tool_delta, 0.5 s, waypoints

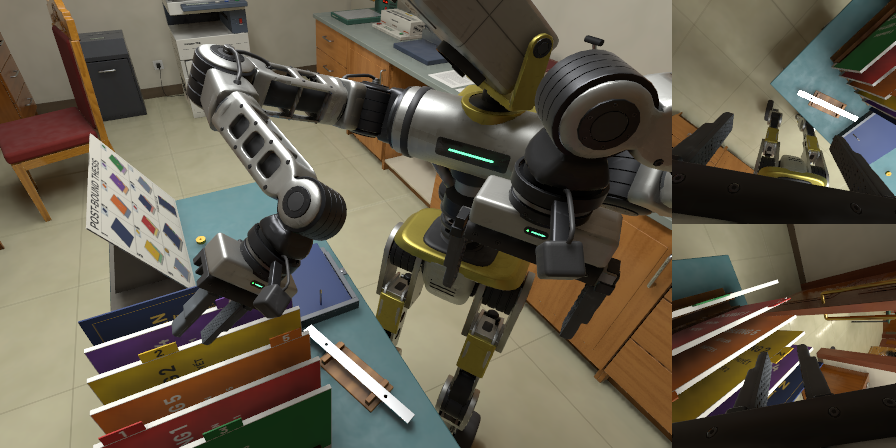R -168 410 292, -69 67 -28, -63 -74 -22, 31. L 180 322 269, 0 100 0, -84 0 54, 110. Base. Camera 755, 0 64 77, 100 -1 0

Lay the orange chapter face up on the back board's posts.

R497486520535457607500 L500500500 B500500500
